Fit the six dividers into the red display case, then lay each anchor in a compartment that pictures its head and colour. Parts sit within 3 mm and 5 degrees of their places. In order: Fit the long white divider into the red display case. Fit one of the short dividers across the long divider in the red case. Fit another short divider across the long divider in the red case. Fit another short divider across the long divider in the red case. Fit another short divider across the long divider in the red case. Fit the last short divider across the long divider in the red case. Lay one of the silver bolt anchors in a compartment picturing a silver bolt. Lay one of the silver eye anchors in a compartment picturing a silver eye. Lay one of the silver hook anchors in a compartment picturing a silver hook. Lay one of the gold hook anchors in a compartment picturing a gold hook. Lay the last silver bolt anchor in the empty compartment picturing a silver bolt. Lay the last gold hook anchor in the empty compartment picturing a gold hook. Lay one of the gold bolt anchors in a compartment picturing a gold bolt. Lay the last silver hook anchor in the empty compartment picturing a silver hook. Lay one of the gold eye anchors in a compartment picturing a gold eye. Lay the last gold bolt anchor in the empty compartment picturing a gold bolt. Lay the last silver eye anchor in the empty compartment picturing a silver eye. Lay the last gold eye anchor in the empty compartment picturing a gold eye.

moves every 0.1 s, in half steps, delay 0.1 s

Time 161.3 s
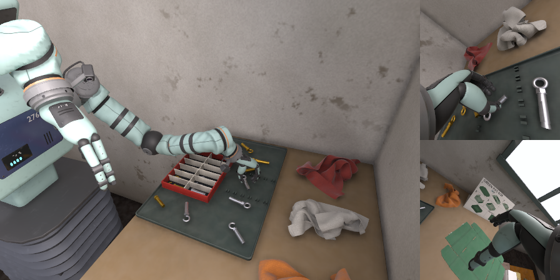C534 R451564332500600500569500428081t513490603i518589604m503590605e389510290 L528650411499600500402499481023t513479605i520443605m505443606e441625441

hold
hold
L498502500500498500500
L498510500502496502500
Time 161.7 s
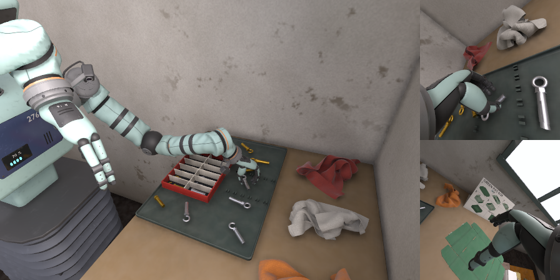C534 R451564332500600500569500428081t513490603i518589604m503590605e389510290 L528650411500600500402500481023t513479605i520443605m505443606e441626441

L498516500
L498518500
L496516501
L496510501
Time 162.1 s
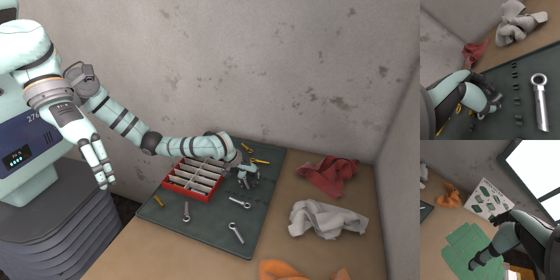C534 R451564332500600500569500428081t513490603i518589604m503590605e389510290 L528654411499600501402500479023t513479605i520443605m505443606e441626441

hold
L498498500
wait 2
Lt500495500i500505500m500505500
hold
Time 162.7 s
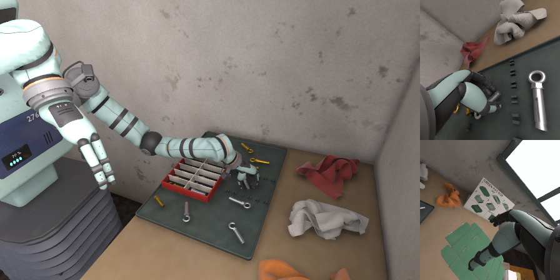C534 R451564332500600500569500428081t513490603i518589604m503590605e389510290 L528655411500600501402500479023t513479605i520443605m505443605e441626441

Lt500495500i500506500m500506500
Lt500495500i500506500m500506500
Lt500495500i500506500m500506500
Lt500495500i500507500m500506500
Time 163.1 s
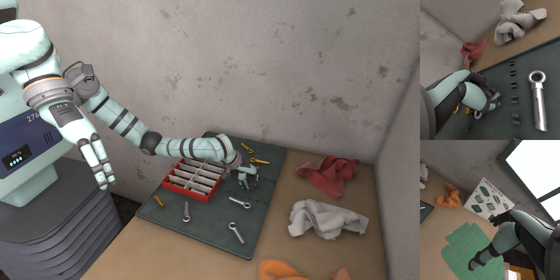C534 R451564332500600500569500428081t513490603i518589604m503590605e389510290 L528655411500600501402500479011t513473605i520450606m505450606e441626441

Lt500500499m500500499
Lt501491497i499504498m500504497
Lt502483494i498506497m499507496
Lt502478492i497508496m499509496
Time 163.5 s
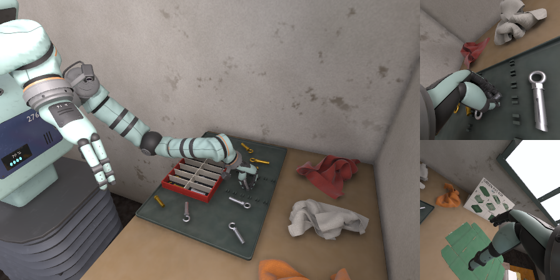C534 R451564332500600500569500428081t513490603i518589604m503590605e389510290 L528655411500600501402500479008t513473605i521453606m506452605e441626441

Li498509496
hold
hold
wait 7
L494484503498496498500
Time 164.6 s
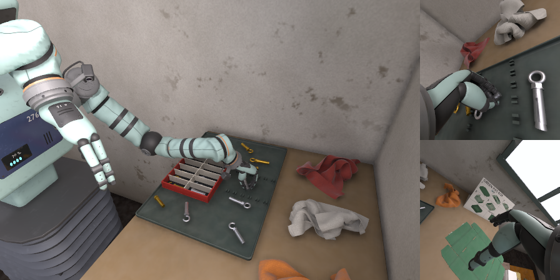C534 R451564332500600500569500428081t513490603i518589604m503590605e389510290 L528655411500600501402500479006t512471604i520453605m505452605e441626441

L489466506494490499500e498502500
L477440507490484498500e495504493
L467420511487476496500
L461430512485470494500e482512476
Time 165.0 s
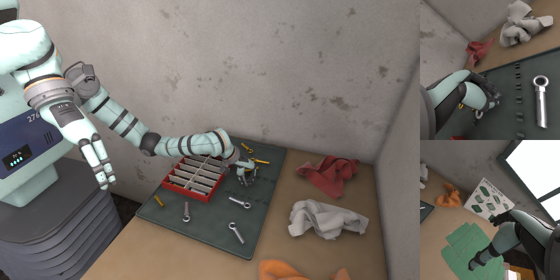C534 R451564332500600500569500428081t513490603i518589604m503590605e389510290 L525646412502600495404500471006t512471604i521453605m505452605e438628439

L457452512483468494500e481514493
L458476514483468492500e477518511
L458492516485466492500e475520522
L458498514484466490500e470520519
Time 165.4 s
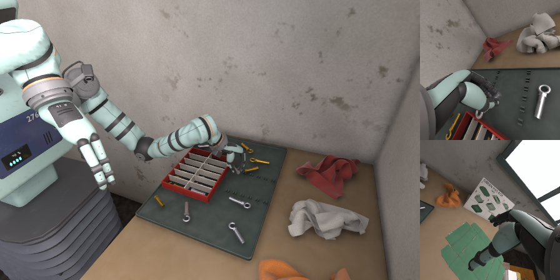C534 R451564332500600500569500428081t513490603i518589604m503590605e389510290 L516638415510598483414500449006t512471604i521453605m505452605e433632440

L457498512484468490500e468520513
L455498511486468488500e468518517
L455498513488466488500e468518519
L457498512488466488500e468518513
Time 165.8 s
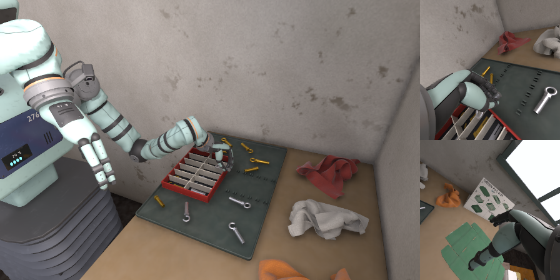C534 R451564332500600500569500428081t513490603i518589604m503590605e389510290 L508638417524594476430500429006t512471604i521453605m505452605e425637444

L457498510488468486500e468516513
L457498510490468485500e470514517
L459500510490468485500e469512509
L465504509492474487500
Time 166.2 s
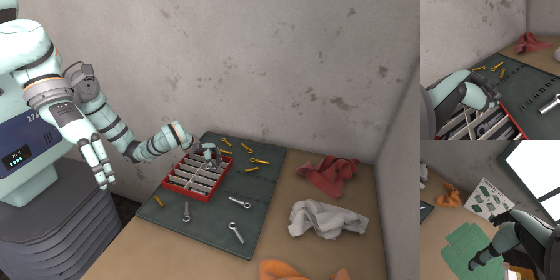C534 R451564332500600500569500428081t513490603i518589604m503590605e389510290 L499638420540588476449500414006t512471604i521453605m505452605e417640447

L473506506495480491500t504481492i497510496
L482508503497488494500
L492506501
hold
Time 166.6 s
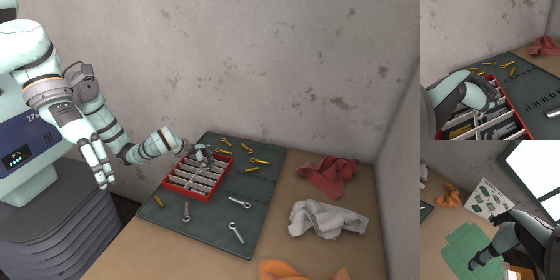C534 R451564332500600500569500428081t513490603i518589604m503590605e389510290 L495640421549585478460499408006t513471604i519452605m505452605e413642447

hold
L498498500
hold
L498496500500498500500
hold
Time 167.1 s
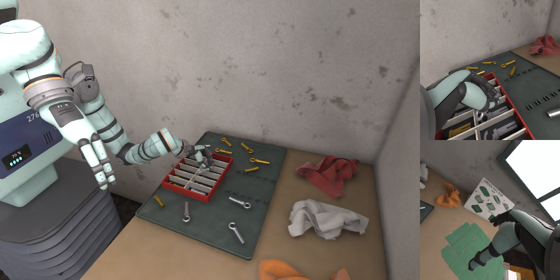C534 R451564332500600500569500428081t513490603i518589604m503590605e389510290 L495640421549585478461499408006t513471604i519452605m505452605e412642446

L500498498504500499500t502482493
L499502496512498500500
L499508496514498500500
L498516498
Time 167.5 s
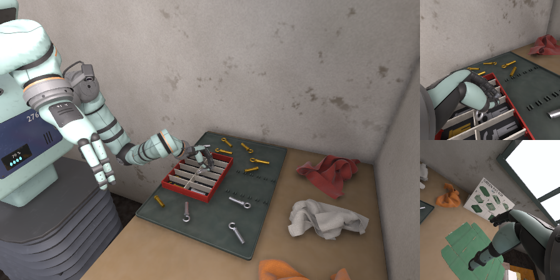C534 R451564332500600500569500428081t513490603i518589604m503590605e389510290 L495641421549586484462504408006t513471604i519452605m505452605e413642446

L498522500
L498522502e500500516
L498516500e502498514
L498510500
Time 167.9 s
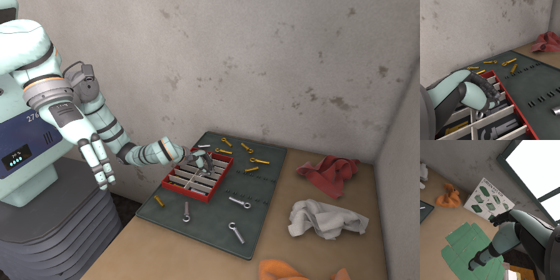C534 R451564332500600500569500428081t513490603i518589604m503590605e389510290 L495646421549586486462506408006t513471604i519452605m505452605e412642449

L498504500
hold
hold
Lt501486495i499508497m500507497
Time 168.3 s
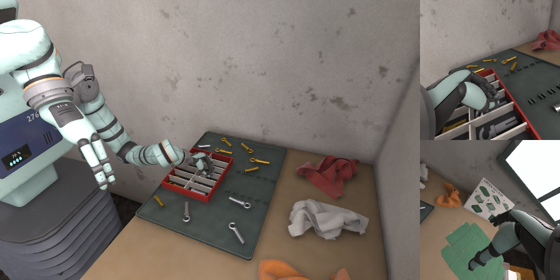C534 R451564332500600500569500428081t513490603i518589604m503590605e389510290 L495647421549586485462506408006t513471604i519452605m505452605e412642449

Lt500495499i500503499m500502499
Lt500501500i500499500m500499500
Lt500501500i500498500
Lt500501500i499498500m500498500
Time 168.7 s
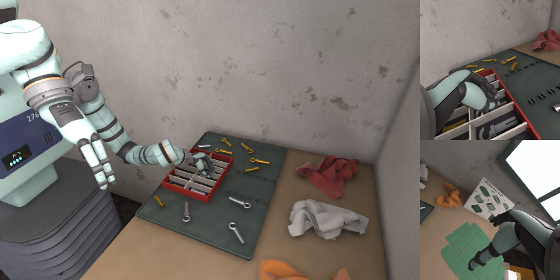C534 R451564332500600500569500428081t513490603i518589604m503590605e389510290 L495647421549586485462506408009t513473605i520451606m505451606e412642449

Lt500502500i500497500m500497500
Lt500507500i500492500m500492500
Lt500505500
hold
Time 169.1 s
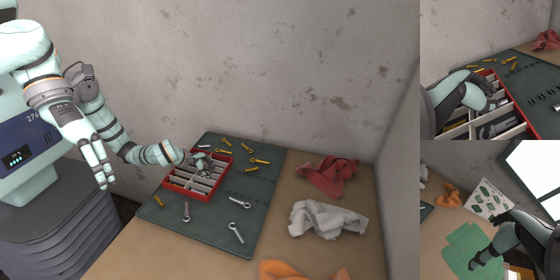C534 R451564332500600500569500428081t513490603i518589604m503590605e389510290 L495647421549586485462506408020t512477605i519444606m505445605e412642449

hold
Li501500500
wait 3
L500494498
L502488488501504504500
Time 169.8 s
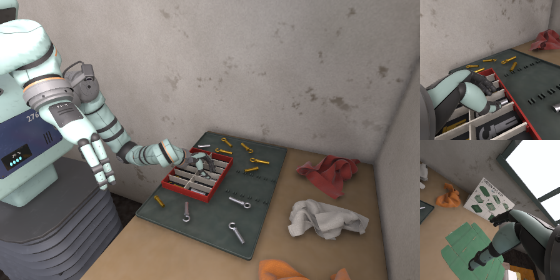C534 R451564332500600500569500428081t513490603i518589604m503590605e389510290 L495647420549586485462506408023t512478604i520443606m505443605e412642449

L510482472503508508500
L524480442506518513500
L533480410507528519500e562474438
L541484393512532525500e573462431
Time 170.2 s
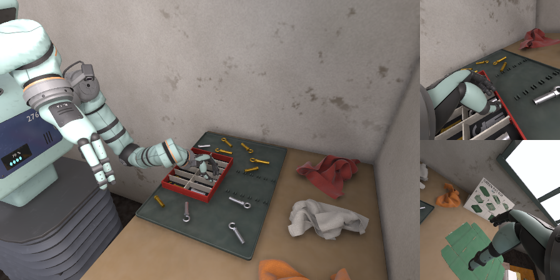C534 R451564332500600500569500428081t513490603i518589604m503590605e389510290 L500644408538591483450505414023t512478605i520443606m505443605e421639439

L544490384514534526500e576452428
L543494380514536524500e575442430
L543494380515536522500e573428431
L543494380517538522500e572412427
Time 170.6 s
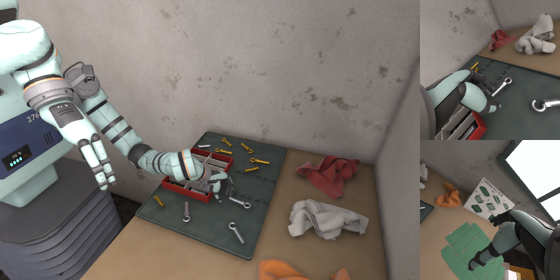C534 R451564332500600500569500428081t513490603i518589604m503590605e389510290 L509644382515598488428503430023t512478605i520443606m505443605e437626423

L542496385517536520500e566400424
L534508402514530516500e550402430
L525518425510524513500
L514522459505514505500
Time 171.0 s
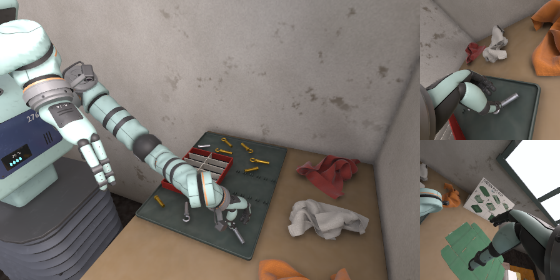C534 R451564332500600500569500428081t513490603i518589604m503590605e389510290 L517646361500600500414500448023t512478605i520443606m505443605e448605407

L506522487
L500514500
hold
hold
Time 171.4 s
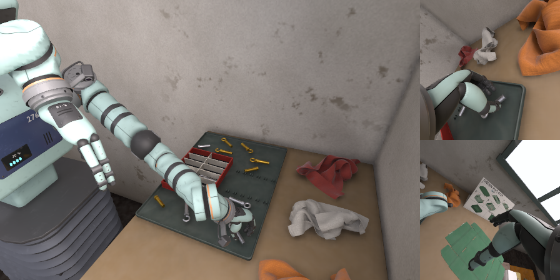C534 R451564332500600500569500428081t513490603i518589604m503590605e389510290 L518650359500600500413500450023t512478605i520443606m505443605e448603405

hold
hold
L498496502
L498500502500506500500
L496504503500516500500
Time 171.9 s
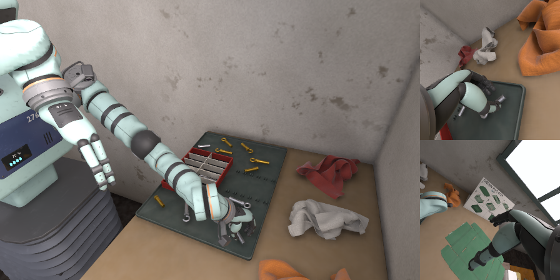C534 R451564332500600500569500428081t513490603i518589604m503590605e389510290 L518650359500600500412500452023t512478605i520443606m505443605e448603405

L494510503500516500500
L497518505500508500500
L499518504
L498512502
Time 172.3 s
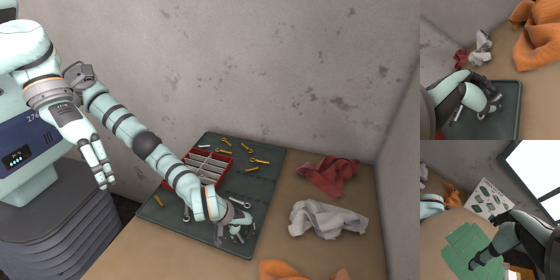C534 R451564332500600500569500428081t513490603i518589604m503590605e389510290 L518654359500600500409500458023t512478605i520443606m505443605e448606407

L496506501
hold
L496498503
hold
Lt500501500
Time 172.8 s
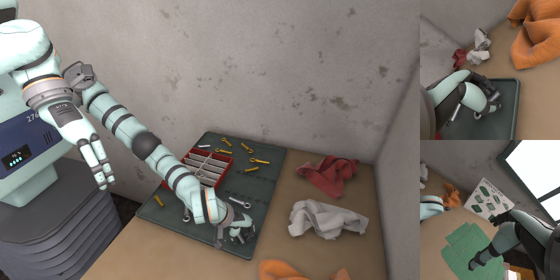C534 R451564332500600500569500428081t513490603i518589604m503590605e389510290 L517655359500600500409500458023t512478604i520443606m505443605e448606407

Lt500495500i500506500m500505500
hold
L498498502i500506500m500505500
Lt500495500i499507500m500505500
Lt500496500i499507500m500505500
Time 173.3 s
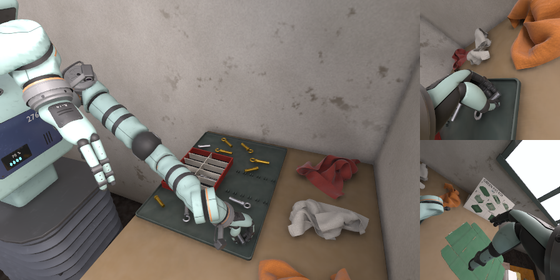C534 R451564332500600500569500428081t513490603i518589604m503590605e389510290 L518655359500600500409500458012t513473605i520449606m505449606e448605407

Lt500496500i500507499m500506500
Lt500497499i499504498m500502499
Lt501489496i499506497m500504497
Lt502481493i498508497m499507496
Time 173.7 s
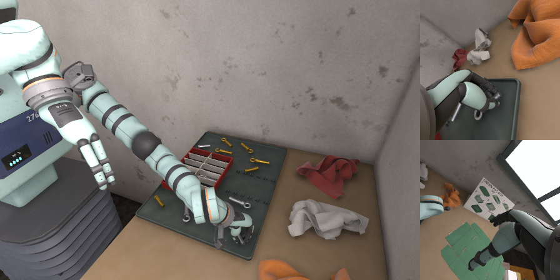C534 R451564332500600500569500428081t513490603i518589604m503590605e389510290 L518655359500600500409500458008t512473605i520452605m506451605e448605407

Lt503479492i498509497m499508496
Li498510496
hold
hold
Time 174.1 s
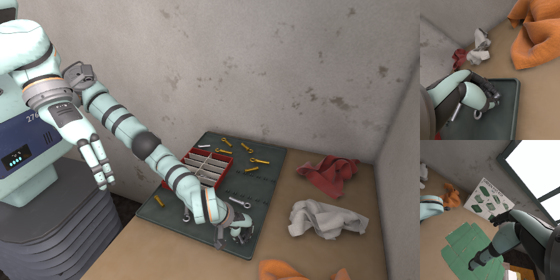C534 R451564332500600500569500428081t513490603i518589604m503590605e389510290 L518655359500600500409500458006t512471604i521453605m505452605e448605407

hold
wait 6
L493484509498498500500
L489468520496494499500
L483448535491488495500
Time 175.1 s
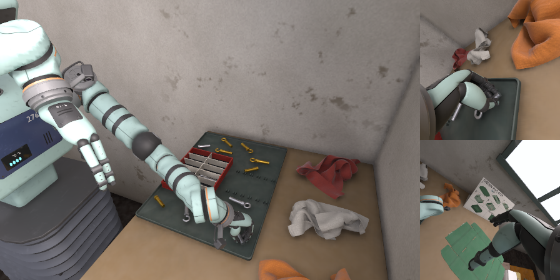C534 R451564332500600500569500428081t513490603i518589604m503590605e389510290 L517653360500600499410499457006t512471604i521453605m505452605e447608410

L475432548489482494500
L468436559487478492500
L465450566486476490500e471550535
L466466568486474490500e466548533
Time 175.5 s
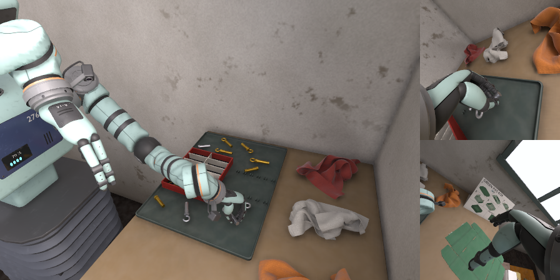C534 R451564332500600500569500428081t513490603i518589604m503590605e389510290 L512641370507599489416500445006t512471604i521453605m505452605e442620419

L466482568486472488500
L466492568486472488500
L464496568488474488500
L463498566488474486500
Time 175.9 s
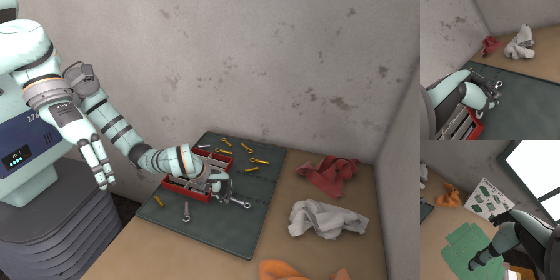C534 R451564332500600500569500428081t513490603i518589604m503590605e389510290 L505637385519596480429500430006t512471604i521453605m505452605e431631425

L463498566488474486500
L463498566490474485500e457530537
L465500566491474483500
L467502562491474483500
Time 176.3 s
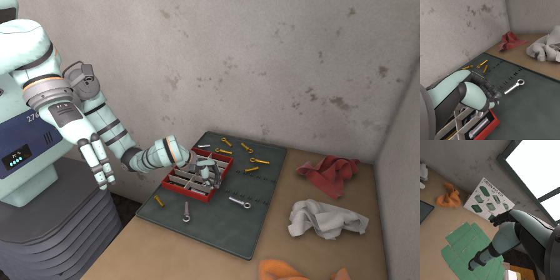C534 R451564332500600500569500428081t513490603i518589604m503590605e389510290 L498637399534591477443500418006t512471604i521453605m505452605e421638434

L468502557492476485500
L473502548494480489500
L479504537497484490500
L487506520497490494500
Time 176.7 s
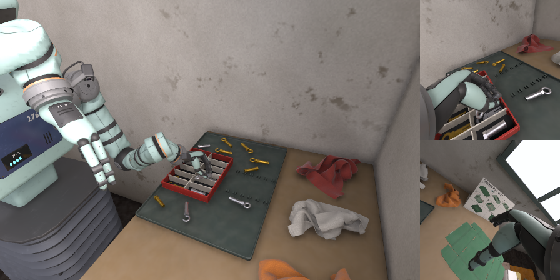C534 R451564332500600500569500428081t513490603i518589604m503590605e389510290 L492638411547586478457500410006t512471604i521453605m505452605e412642439

L493506507
L496502503
hold
L498498500
